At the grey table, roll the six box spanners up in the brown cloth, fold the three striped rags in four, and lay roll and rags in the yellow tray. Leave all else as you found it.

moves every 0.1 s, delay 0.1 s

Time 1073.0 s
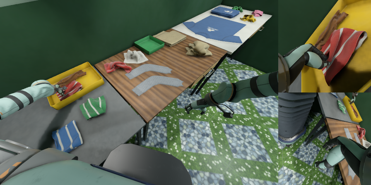C555 R575631307523597494406524526053t513507604i518572606m503572605e606521273 L362643351499600502557502418000t513466604i518460605m504461604e372568263 E514549

L498494501
L497493501
L497493501
L498493501
L498494501
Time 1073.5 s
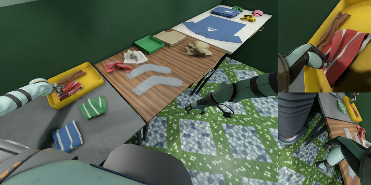C555 R575631307523597494406524526053t513507604i518572606m503572605e606521273 L361641352499600502557502418000t513466604i518460605m504461604e372567264 E514549

L498495501
hold
hold
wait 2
L499497500
L498497500
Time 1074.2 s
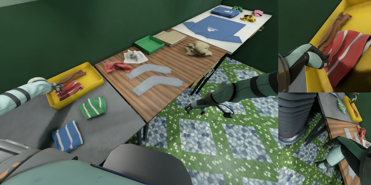C555 R575631307523597494406524526053t513507604i518572606m503572605e606521273 L360640353499600502557502418000t513466604i518460605m504461604e372566264 E514549

L496497501499501499500
L494497503498502499500
L492497503498502499500
L491497504498502499500
L491497504498502499500
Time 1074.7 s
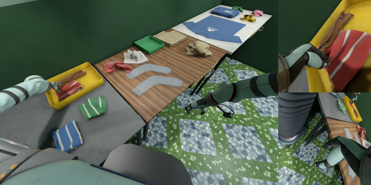C555 R575631307523597494406524526053t513507604i518572606m503572605e606521273 L356639355501600499555498416000t513466604i518460605m504461604e373566266 E514549

L492497504498502499500
L492497503498501499500
L492499502498501499500
L493500502
L494501502499501499500
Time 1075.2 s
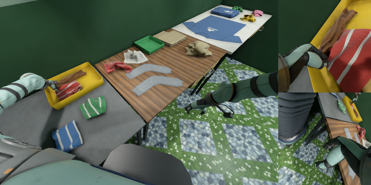C555 R575631307523597494406524526053t513507604i518572606m503572605e606521273 L352639357503600495552494415000t513465604i518460605m504461604e374568270 E514549

L493501502499502499500
L493501502499502500500
L495501502499501500500
L496501502499500500500
L497500501499501499500
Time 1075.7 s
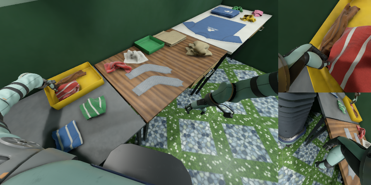C555 R575631307523597494406524526053t513507604i518572606m503572605e606521273 L348641359505600492550491414000t513465604i518460605m504461604e377571274 E514549

L498499500
L499498499
hold
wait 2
L501498499
L502499500
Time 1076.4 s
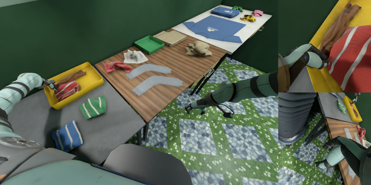C555 R575631307523597494406524526053t513507604i518572606m503572605e606521273 L347642359505599491549490414000t513465604i518460605m504461604e378572276 E514549

L503499500
L504499501
L504499501
L504499500
L504499500
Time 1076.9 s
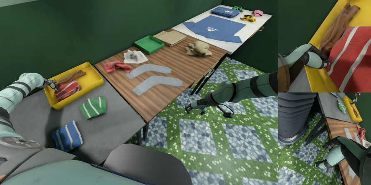C555 R575631307523597494406524526053t513507604i518572606m503572605e606521273 L348642360505599491549490414000t513465604i518460605m504461604e379573277 E514549

L502499500
hold
hold
Lt504472484i497519489m500507496
Lt497503499i499492502m500491500
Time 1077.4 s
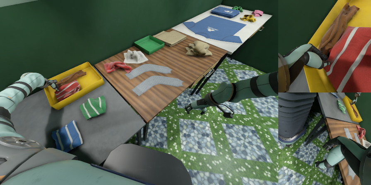C555 R575631307523597494406524526053t513507604i518572606m503572605e606521273 L349643360505599491549490414000t513465604i518460605m504461604e379573277 E514549

Lt495517501
Lt495518501m499490501
Lt497514501i500492501m499493502
Lt499506499i500492500
Li500492500
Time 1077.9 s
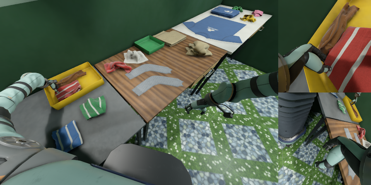C555 R575631307523597494406524526053t513507604i518572606m503572605e606521273 L349643360505599491549490414019t509482605i517450607m504449605e379573277 E514549

Li500492500m500499500
Li501492499
Li501495499
Li500499499
hold
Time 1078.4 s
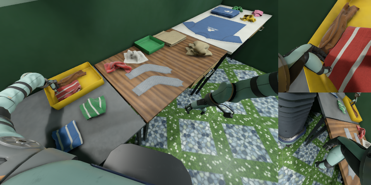C555 R575631307523597494406524526053t513507604i518572606m503572605e606521273 L349643360505599491549490414026t509483604i517440606m504448605e379573277 E514549

hold
L501497499
L501495499
L501492498
L501490498
L501488498
L501487498
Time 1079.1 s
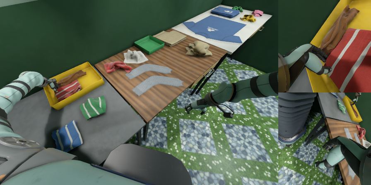C555 R575631307523597494406524526053t513507604i518572606m503572605e606521273 L349640360505599492549490414026t508483604i517440606m504448605e378572276 E514549

L501487496500501500500
L501486494500502501500
L501484490501505500500
L502481486501507500500
L503480483501509500500e489476483
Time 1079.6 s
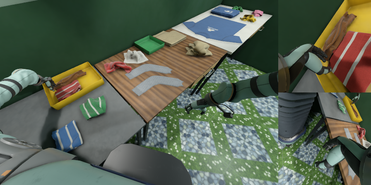C555 R575631307523597494406524526053t513507604i518572606m503572605e606521273 L349633357504600492544491411026t508483604i517440606m504448605e375566272 E514549

L503479481501510500500
L504480480501510500500
L505481478501511500500
L506485476501513500500
L508489474501514500500
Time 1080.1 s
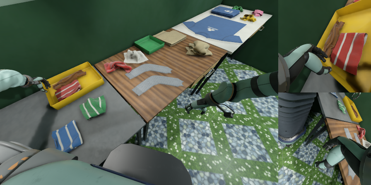C555 R575631307523597494406524526053t513507604i518572606m503572605e606521273 L351623347502600493526493404026t508483604i517440606m504448605e369551261 E514549

L510492471501515500500
L510494469501515499500
L510495468501516499500
L511496468501517500500
L511496468501516500500
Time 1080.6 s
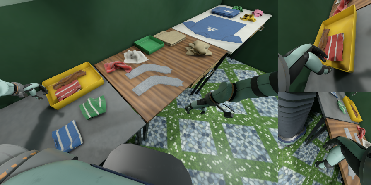C555 R575631307523597494406524526053t513507604i518572606m503572605e606521273 L356620331500600495496495400026t508483604i517440606m504448605e367548245 E514549

L510496468501516499500
L510496471501515499500
L509497474500513500500
L506498480500510500500
L505498488500506499500
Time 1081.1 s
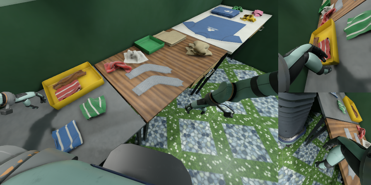C555 R575631307523597494406524526053t513507604i518572606m503572605e606521273 L361619316499600497469497405026t508483604i517440606m504448605e367554229 E514549

L503499494
L501499497500501500500
hold
hold
Lt501493501i500492500m500493500
Lt501487501i500482500m500489500
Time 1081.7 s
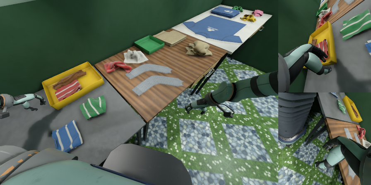C555 R575631307523597494406524526053t513507604i518572606m503572605e606521273 L362619314499600497465497406026t508483604i517440606m504448605e368556226 E514549

Lt501486500i500486500m500485502
Lt501489499i500491500m500484502
Li500495500m500484501
Lt501497500m500485499
Li500496500m500486498
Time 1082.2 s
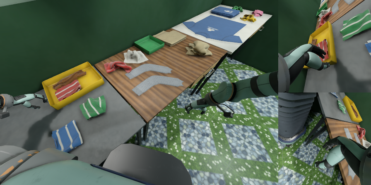C555 R575631307523597494406524526053t513507604i518572606m503572605e606521273 L362619314499600497465497406029t510468604i517424606m504428607e368556226 E514549

Li500496500
Li500496500
Li500496500
Li500496499
hold
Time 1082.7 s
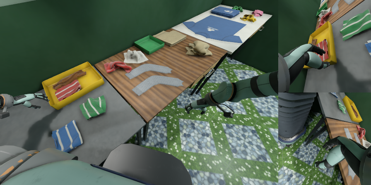C555 R575631307523597494406524526053t513507604i518572606m503572605e606521273 L362619314499600497465497406039t511467604i518417606m503414605e368556226 E514549

hold
L505500496500502500500
L511502492500504500500
L519504486499507500500e503509489
L526506481499511499500e505514487
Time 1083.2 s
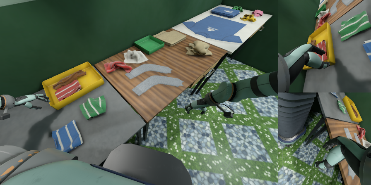C555 R575631307523597494406524526053t513507604i518572606m503572605e606521273 L364620313499600497463497407038t511467604i517418606m503414605e368556224 E514549

L531508478499513499500e506512484
L534510476499514499500e506508484
L535510475499515499500
L534510475499515499500
L532511477498513499500
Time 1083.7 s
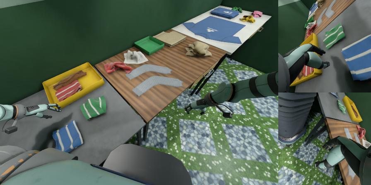C554 R575632308523597494406524526053t513507604i518572606m503572605e606522274 L381626301499600496441496419038t511467604i517418606m503414605e372562216 E514549

L529510480499511499500
L523510483499509499500
L519511485499508499500
L516511487500506499500
L514511488500505500500
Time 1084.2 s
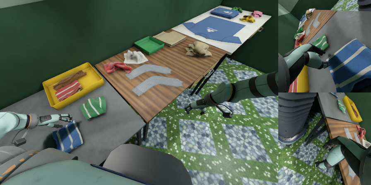C554 R575632308523597494406524526053t513507604i518572606m503572605e605522274 L396633291499600494426495433038t511467604i517417606m503414605e374565211 E514549

L514509489500505500500
L512508490500504500500
L509506493500503500500
L506503495500502500500
hold
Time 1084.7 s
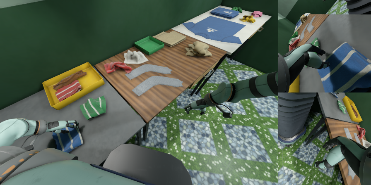C554 R575632308523597494406524526053t513507604i518572606m503572605e605522274 L402639286498600494421495439038t511467604i517417606m503414605e376568209 E514549

hold
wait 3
L500499500
hold
L500499499
hold
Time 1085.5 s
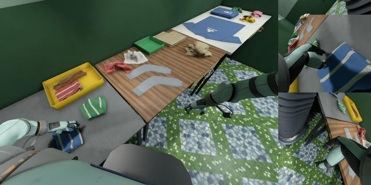C554 R575632308523597494406524526053t513507604i518572606m503572605e605522274 L403639286498600494420495440039t511467604i517417606m503414605e376569209 E514549

hold
L501500499
L501501499
L501503500
L502506500
L502507500
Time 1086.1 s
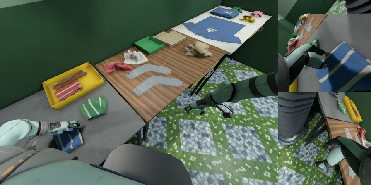C554 R575632308523597494406524526053t513507604i518572606m503572605e605522274 L403641286498600494420495440039t511467604i517416606m503414605e376570209 E514549

L502506500
L502506499
L501505499
L501503499
L501502499
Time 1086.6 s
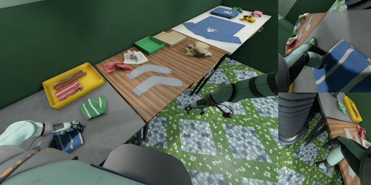C554 R575632308523597494406524526053t513507604i518572606m503572605e605522274 L404645286498600494420495440039t511467604i517416606m503414605e377573210 E514549

L500502499
L500502499
hold
L500500499
hold
hold
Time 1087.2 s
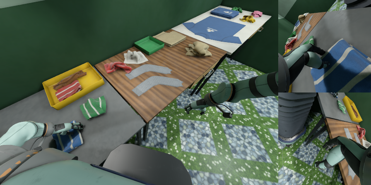C554 R575632308523597494406524526053t513507604i518572606m503572605e605522274 L404647286498600494420495440039t511466604i517416606m504414605e377574210 E514549

Lt500499500i500497499
Lm500499500
L500500499
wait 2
L501501499
hold
Lm499499501
Lm500499501
hold
Li501496499m500500501
Li501500500
Li502509502
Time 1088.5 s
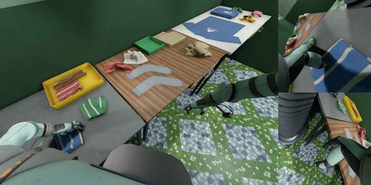C554 R575632308523597494406524526053t513507604i518572606m503572605e605522274 L404647286499600495420496440040t510466604i518412605m503414606e378574210 E514549

Li503509502
Li503509502
Li501509501
Li500509501
Li499509500
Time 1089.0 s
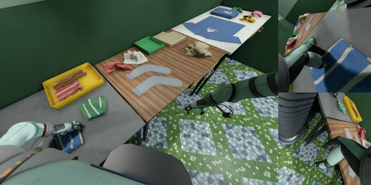C554 R575632308523597494406524526053t513507604i518572606m503572605e605522274 L404647286499600495420496440033t510466604i521426608m503414606e378574210 E514549

Li499509500
Li499509500
Li499509499
Li499509499
Li499509499
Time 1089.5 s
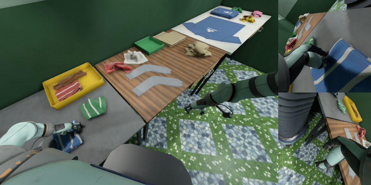C554 R575632308523597494406524526053t513507604i518572606m503572605e605522274 L404647286499600495420496440027t510466604i520439607m503415606e378574210 E514549

Lt500500499i499509498
Li499509498
Li499509498
Lt500499500i499508497
Li499508497
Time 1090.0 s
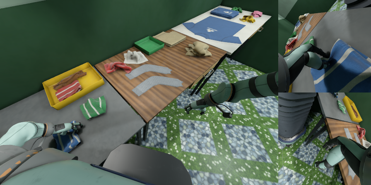C554 R575632308523597494406524526053t513507604i518572606m503572605e605522274 L404647286499600495420496440023t510467604i518449606m503415606e378574210 E514549

Li499508497
Li499508497
Lt500498500i500508497
Li500508497
Lt500498500i499512495
L499502499500501500500i499511495
L499501499501501499500
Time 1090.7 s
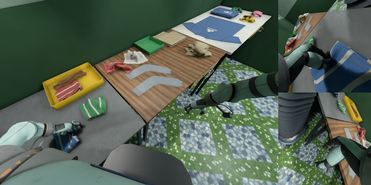C554 R575632308523597494406524526053t513507604i518572606m503572605e605522274 L404647286498600495420496440021t509469605i518456603m503415606e377574210 E514549

L499501498502500498500t502497499
L499501498502500498500i499506496
L500500499502500499500
L500500499502500499500i498506496
Li498506496
